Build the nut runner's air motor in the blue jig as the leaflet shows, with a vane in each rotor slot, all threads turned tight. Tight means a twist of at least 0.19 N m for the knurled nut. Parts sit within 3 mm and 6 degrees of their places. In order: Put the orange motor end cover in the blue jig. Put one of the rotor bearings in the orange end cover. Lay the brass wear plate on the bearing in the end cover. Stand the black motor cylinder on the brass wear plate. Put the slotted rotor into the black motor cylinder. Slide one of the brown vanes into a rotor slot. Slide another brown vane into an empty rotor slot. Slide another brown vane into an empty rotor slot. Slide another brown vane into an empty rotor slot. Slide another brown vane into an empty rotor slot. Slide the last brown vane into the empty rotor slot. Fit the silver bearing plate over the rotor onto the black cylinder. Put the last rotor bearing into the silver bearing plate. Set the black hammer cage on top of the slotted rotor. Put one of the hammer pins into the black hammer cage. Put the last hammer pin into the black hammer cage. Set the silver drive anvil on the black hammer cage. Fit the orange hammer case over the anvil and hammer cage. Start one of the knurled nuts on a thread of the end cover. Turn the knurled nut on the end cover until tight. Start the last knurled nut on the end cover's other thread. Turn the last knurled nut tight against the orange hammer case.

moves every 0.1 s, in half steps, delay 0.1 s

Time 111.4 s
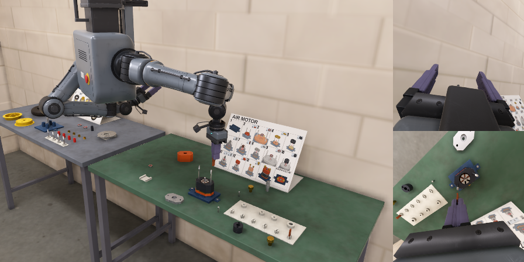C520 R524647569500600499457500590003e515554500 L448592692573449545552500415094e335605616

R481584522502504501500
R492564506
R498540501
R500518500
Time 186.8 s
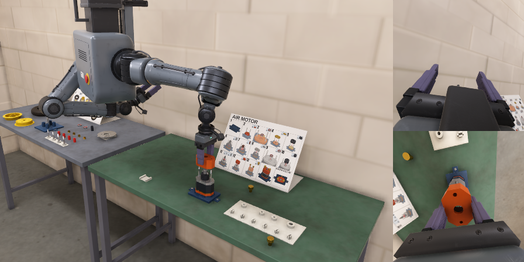C520 R515651571500600501438501422055e518551504 L448592692573449545552500415094e334606616

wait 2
R502504499
R502508499498498499500
R502508501
R502508501
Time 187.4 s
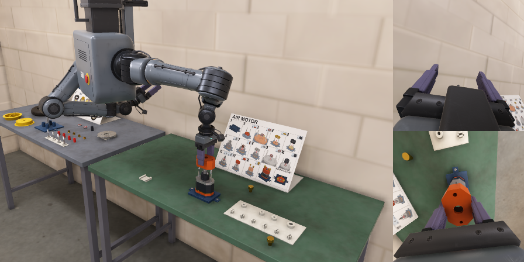C520 R515651571500600500438501422055e518551505 L448592692573449545552500415094e334606616

R500510500
R498510499
R500508500
R502508499
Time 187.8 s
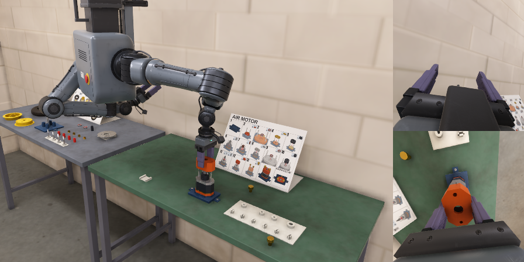C520 R515654571500600500438500421055e519552506 L448592692573449545552500415094e334606616

R502508501
R502510501
R501510498
R501508498
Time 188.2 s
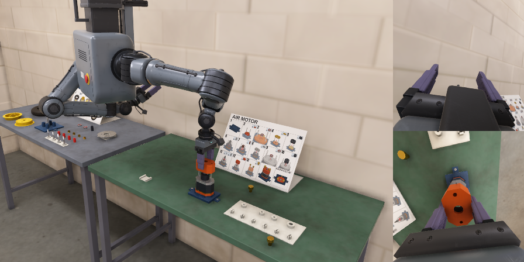C520 R515657571500600500438500421055e519553506 L448592692573449545552500415094e334606616

R502508501
R502508501
R502510499
R502508499
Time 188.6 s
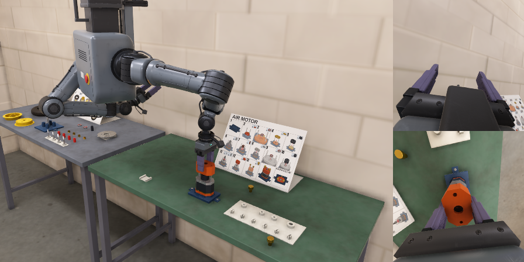C520 R515659571500600500438500421055e519554507 L448592692573449545552500415094e334606616

R502508499
R502508499
R502510499
R502510499
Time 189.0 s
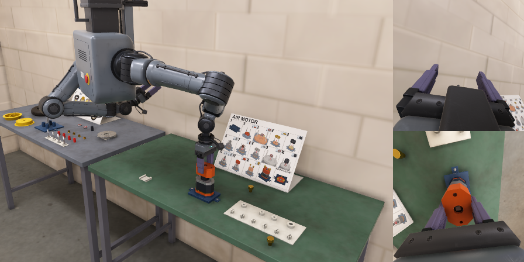C520 R515661571500600500438500421055e520555507 L448592692573449545552500415094e334606616

R502508499
R502508499
R502508499
R502508499
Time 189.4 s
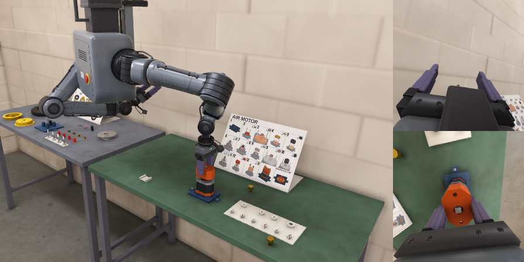C520 R515664571500600500438500421055e520556508 L448592692573449545552500415094e334606616

R502510499
R502510499
R502508499
R502508499
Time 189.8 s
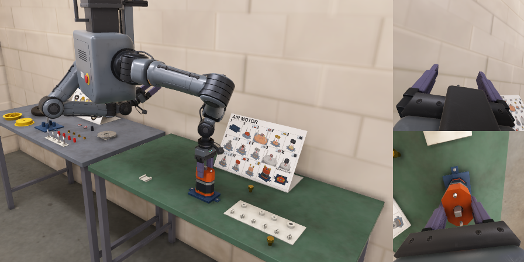C520 R515666571500600500438500421055e520557509 L448592692573449545552500415094e334606616

hold
hold
R502500499500500500510
R502500499500500500509
hold
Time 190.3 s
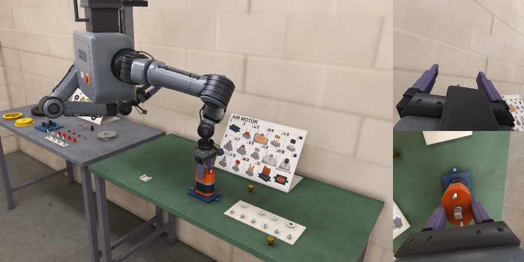C520 R515667571500600500438500421055e520558509 L448592692573449545552500415094e334606616

hold
R500500500
hold
hold
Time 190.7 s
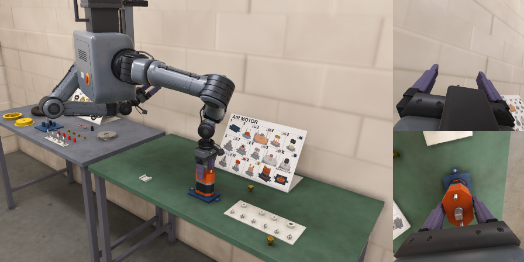C520 R515667571500600500438500422064e520558509 L448592692573449545552500415094e334606616

hold
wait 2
R500476500
R502452501
R513438499500490500500e495466488
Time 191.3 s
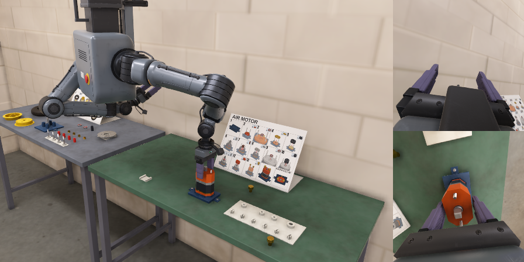C520 R515665571500600500438500421064e520557508 L448592692573449545552500415094e334606616

R528438504500476500476e498466493
R558452508500454500500
R582474510498432501500
R601496516498416499500
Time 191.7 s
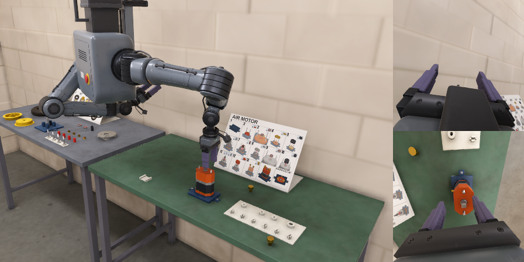C520 R522653572500600500455500411064e519551506 L448592692573449545552500415094e334606616

R612516516500408500500
R612532515500404500500e530500556
R610548514500404500500e531504569
R604564514501412498500e532518578
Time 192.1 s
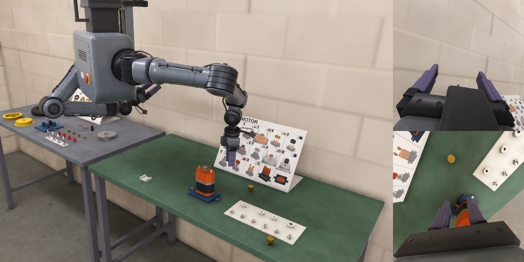C520 R545656576499600499521500402040e525550516 L448592692573449545552500415094e334606616

R594580514501422498500e525526582
R570586509501440498500
R546582505501460498500
R522566502501478498500
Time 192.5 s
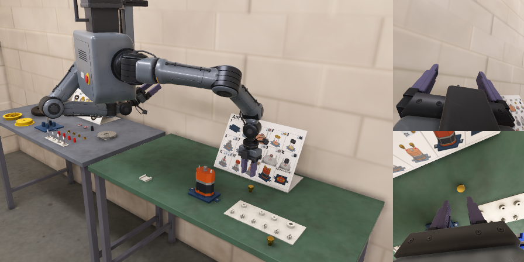C520 R565672579500600500572500430040e530555534 L448592692573449545552500415094e334605616

R508544500
R502520499501498498500
hold
R500500500500500500500
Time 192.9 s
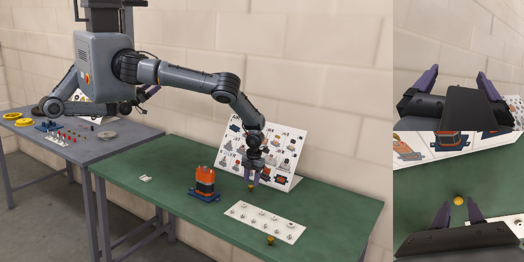C520 R569682580500600500578500438040e530562540 L448592692573449545552500415094e334605616

hold
hold
hold
hold
hold
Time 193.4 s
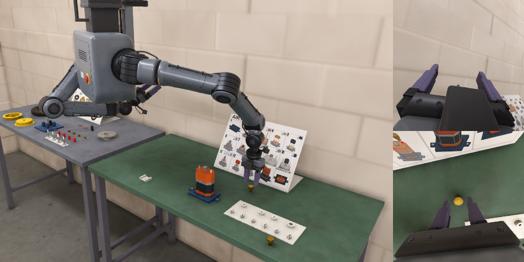C520 R569682580500600500578500438040e530562540 L448592692573449545552500415094e334605616

R499512498
R499524498
R498526499
R499518502500500500460
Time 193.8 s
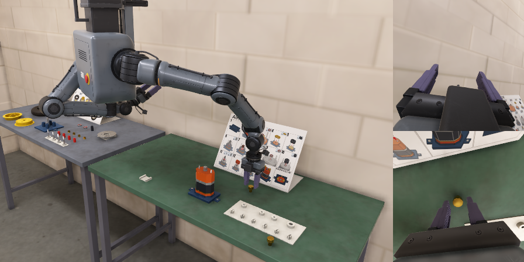C520 R568685579500600500578500438040e530563541 L448592692573449545552500415094e334605616

R499510502
R500506500
hold
hold
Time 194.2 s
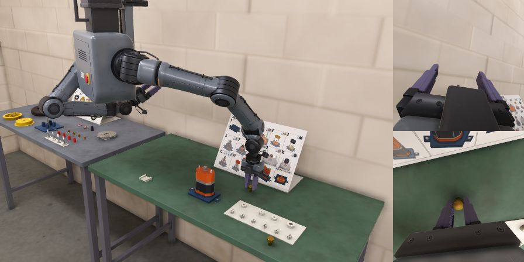C520 R568687580500600500578500438024e530565543 L448592692573449545552500415094e334605616

hold
hold
hold
R501500498
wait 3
R496478499
R492454498500496500500
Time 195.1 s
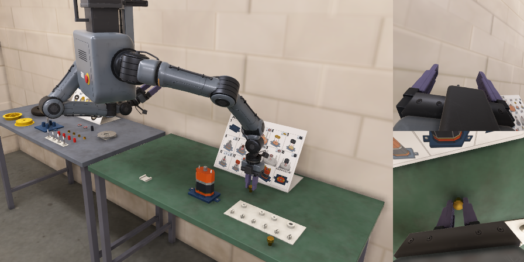C520 R568687579500600500578500438023e530565543 L448592692573449545552500415094e334605616

R480428499500486500500
R461412499500474500500
R438410499500462500500e486446430
R420416496499452502500e479464426
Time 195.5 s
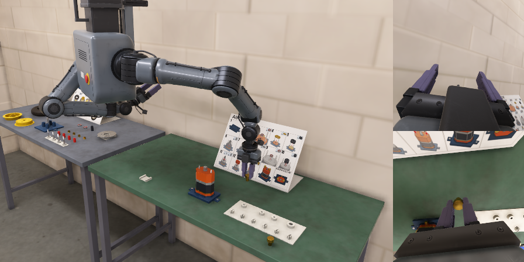C520 R562670579501600500587499450023e530555533 L448592692573449545552500415094e334605616

R407424497499442502500
R401432497499436502500
R393444497499434502500
R388452498499430502500
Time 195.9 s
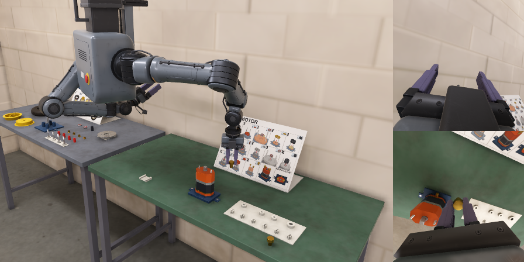C520 R544655578501600500599499486023e525547518 L448592692573449545552500415094e334605616

R387462498499428502500
R389474496499430502500e491490487
R404494496499440502500e498502499
R426510498499454502500e501520498
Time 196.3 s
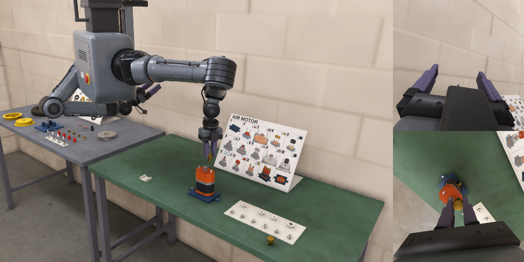C520 R517647576501600500590499544023e522544511 L448592692573449545552500415094e334606616

R454520500500472500500
R479522500500488500500
R494514500
R500504500
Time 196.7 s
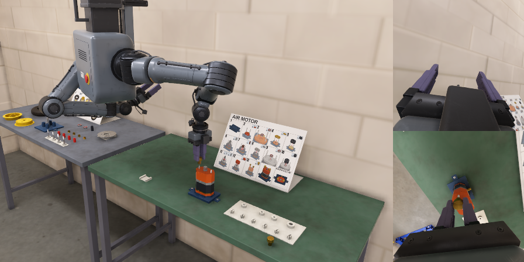C520 R508651576500600500580500560023e523547512 L448592692573449545552500415094e334605616

hold
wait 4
R500502500
R502506501
R502510501
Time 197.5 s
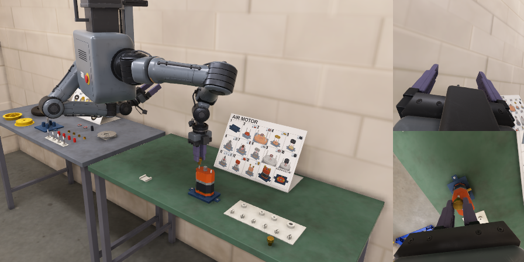C520 R508651576500600500581500559023e523548512 L448592692573449545552500415094e334605616

R502510501
R500510500
R500510500
R500512500
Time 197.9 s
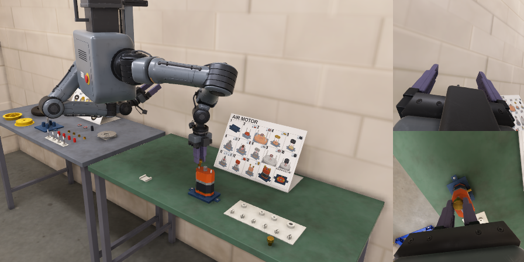C520 R508654576500600500580500559023e523549513 L448592692573449545552500415094e334605616

R500510500
R500508500
hold
R500500500
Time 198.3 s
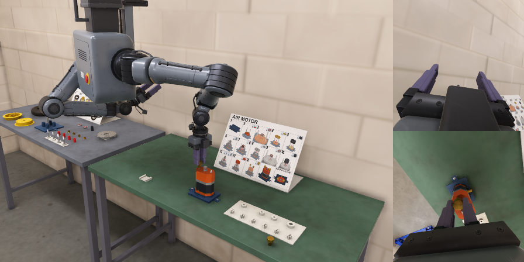C520 R508655576500600500580500559023e523550513 L448592692573449545552500415094e334605616

hold
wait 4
R502500501500546500500
R502502501500592500500
R500502500500608500500
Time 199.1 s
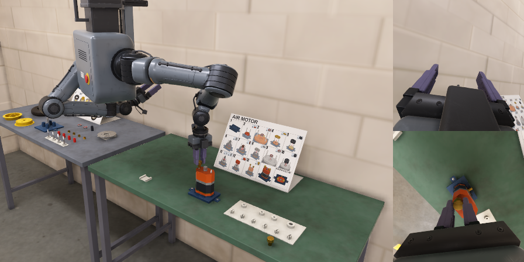C520 R508655576500600500592500538023e523550513 L448592692573449545552500415094e334605616

R502502501500610500500e500502500
R502502501500610500500
R502502501500608500500
R502502501500608500500
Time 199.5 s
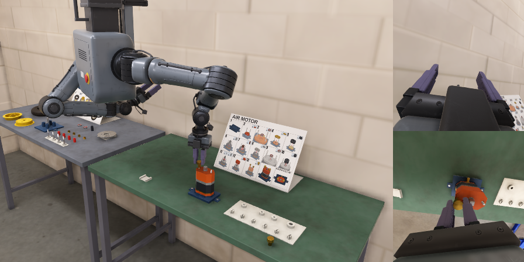C520 R508655576500600500594500467023e523551513 L448592692573449545552500415094e334605616

R502502501500610500500e499506496
R502502501500610500500
R502502501500608500500
R502502499501610498500e499502498
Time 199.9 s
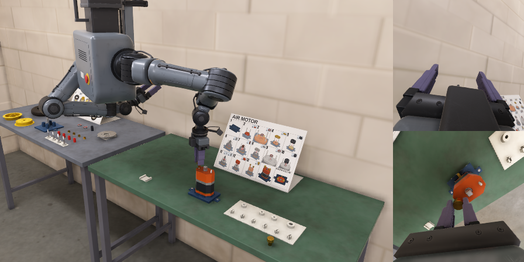C520 R508655576500600500529500404023e522553512 L448592692573449545552500415094e334606616

R502502499500610500500
R502502499500610500500
R502502499501610498500
R502502499500608500500e498504499
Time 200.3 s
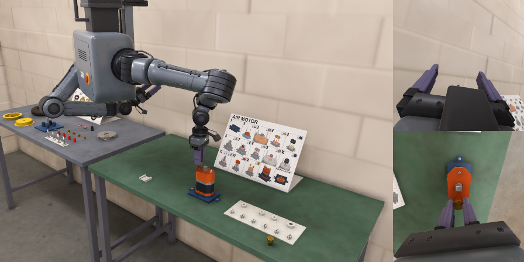C520 R508655576500600500447500415023e522554511 L448592692573449545552500415094e334605616

R502502499500608500500
R502502499500610500500
R502502499500610500500e498504499
R502502499500610500500
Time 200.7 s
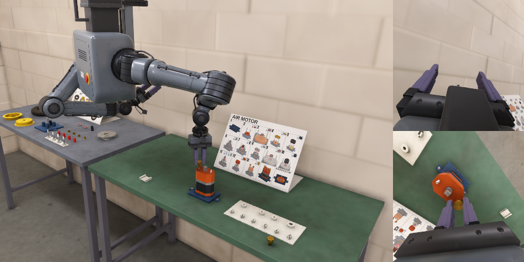C520 R508655576500600500402500482023e521555511 L448592692573449545552500415094e334605616

R501502498500610500500
R501502498500608500500e499504498
R501502498500608500510
R501502498500610500508
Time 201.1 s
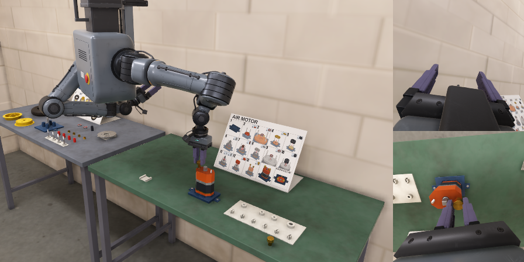C520 R508655576500600500421500561023e521556510 L448592692573449545552500415094e334605616

R501502498500602500500
R501502498500562500500e501496502
R500502500500520500500
hold
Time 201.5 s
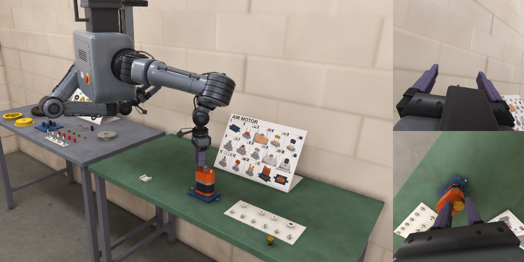C520 R509656576500600500468500595033e521557510 L448592692573449545552500415094e334605616

R498500499500500500500
hold
hold
hold
R500500500500450500500
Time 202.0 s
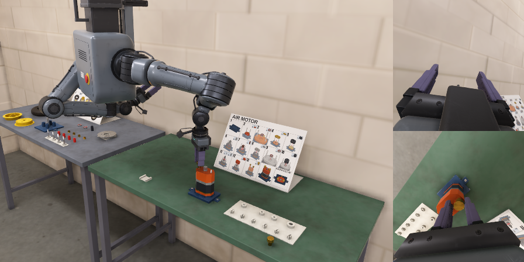C520 R508656576500600500469500595031e521556510 L448592692573449545552500415094e334605616

R500500500500400500500
R500500500500386500500
R502500501500384500500
R502500501500384500500e503492505
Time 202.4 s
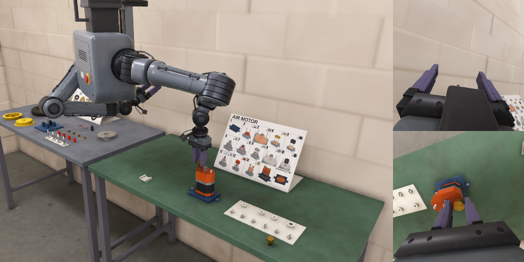C520 R508656576500600500421500561031e521556510 L448592692573449545552500415094e334605616

R500500500498384499500
R500500500500384500500
R498500499500384500500e501494502
R500500500500384500500
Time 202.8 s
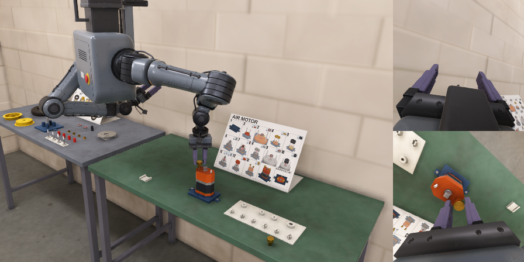C520 R509656576500600500403500477031e521555511 L448592692573449545552500415094e334605616

R501498502500382500500
R500500500500384500500e503490503
R498500499500384500500
R500500500500384500500
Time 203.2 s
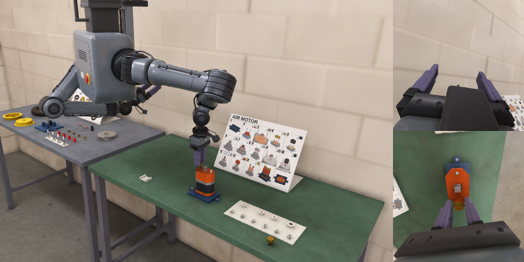C520 R508656576500600500457500410031e522554512 L448592692573449545552500415094e334605616

R500500500500384500500
R500500500501384498500e501494504
R500500500501384498500
R500500500500382500500
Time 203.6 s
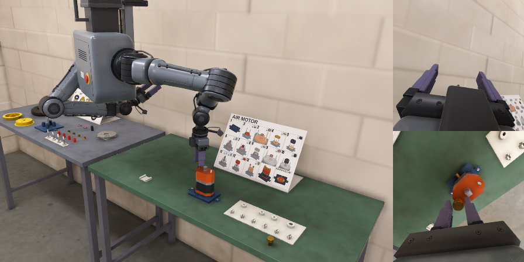C520 R508656576500600500543500410031e522553512 L448592692573449545552500415094e334605616

R500500500499382502500e503492505
R500500500500384500500
R502500501500384500500
R500500500500384500500e501494504
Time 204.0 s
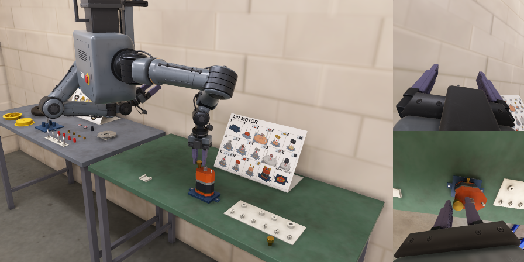C520 R508656576500600500598500478031e523551513 L448592692573449545552500415094e334606616

R500500500500384500500
R500500500500384500500
R500500500500384500469e503490505
R500500500500384500500
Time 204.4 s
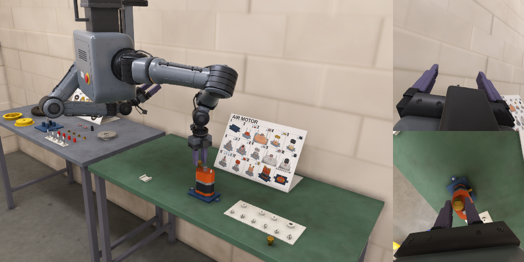C520 R508656576500600500579500562031e523550513 L448592692573449545552500415094e334605616

R500500500500392500500
R500500500500432500500
hold
hold
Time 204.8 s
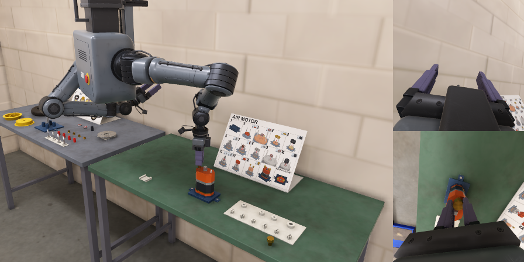C520 R508656576500600500517500599024e523549514 L448592692573449545552500415094e334605616

hold
hold
hold
R500500500500550500500
R500500500500598500500e499502502
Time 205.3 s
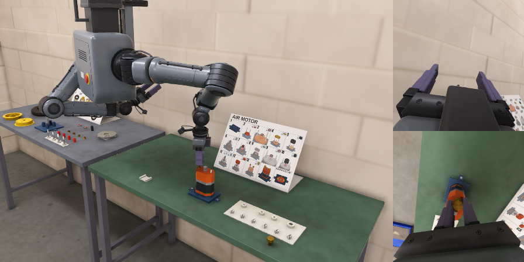C520 R508656576500600500521500598024e523549514 L448592692573449545552500415094e334605616

R500500500500614500500
R500500500500616500500
R500500500500616500500
R500500500500616500500e500502500
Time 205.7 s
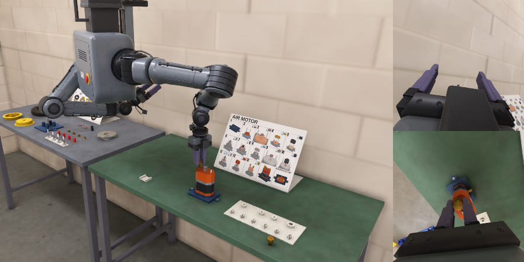C520 R508656576500600500588500547024e523550513 L448592692573449545552500415094e334605616

R500500500500618500500
R502500501500618500500
R502500501502616501500
R502500501500616500500e500502494
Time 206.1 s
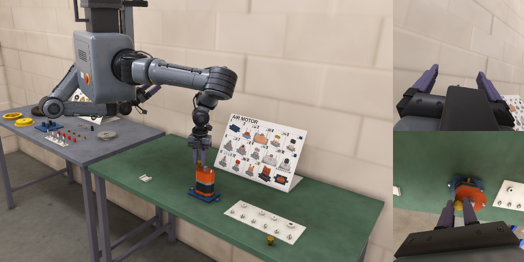C520 R508656576500600500592500460024e523552513 L448592692573449545552500415094e334606616

R502500501500616500500
R502500501500618500500
R502500501500616500500e499504498
R502500499500616500500
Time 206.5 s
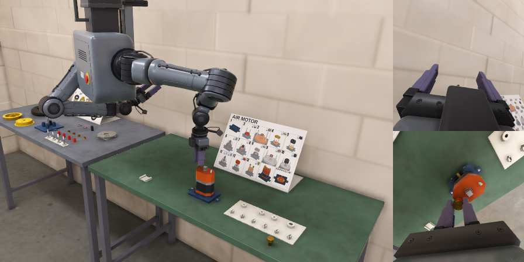C520 R508656576500600500526500404024e522553512 L448592692573449545552500415094e334605616

R502500499500616500500
R502500499500618500500e499502498
R502500499500618500500
R502500499500616500500
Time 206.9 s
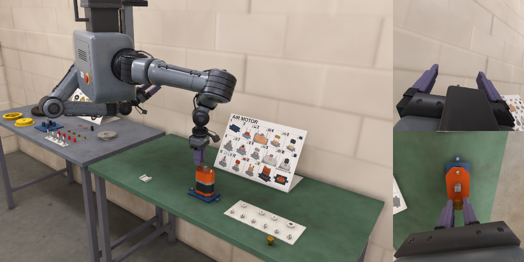C520 R508656576500600500441500419024e522554512 L448592692573449545552500415094e334605616

R502500499500616500500
R503500497500616500500e497502495
R503500497500616500500
R501500496498616499500
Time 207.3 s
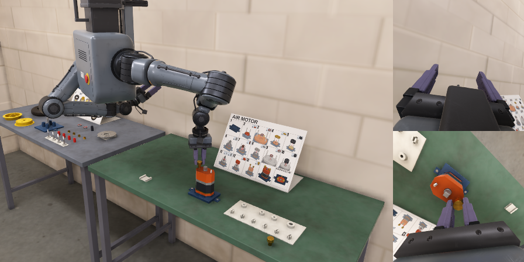C520 R508656576500600501400500495024e521555511 L448592692573449545552500415094e334605616

R501500498498616499500
R501500498500616500510e498504499
R501500498500618500508
R501500498500610500500
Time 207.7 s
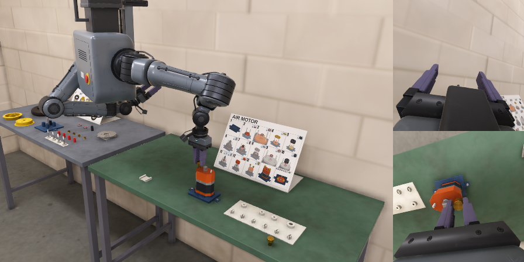C520 R508656576500600501433500574024e521557510 L448592692573449545552500415094e334605616

R501500498500566500500
R501500498500522500500
hold
hold
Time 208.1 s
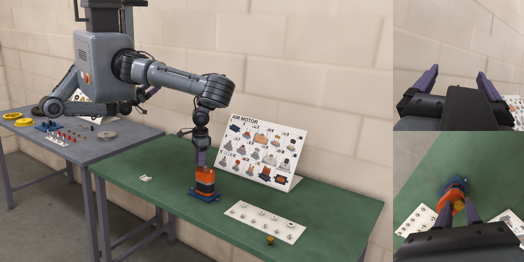C520 R509656576500600500469500595032e521558510 L448592692573449545552500415094e334605616

hold
hold
R500500500500450500500e503492505
R500500500500400500500
R500500500500386500500
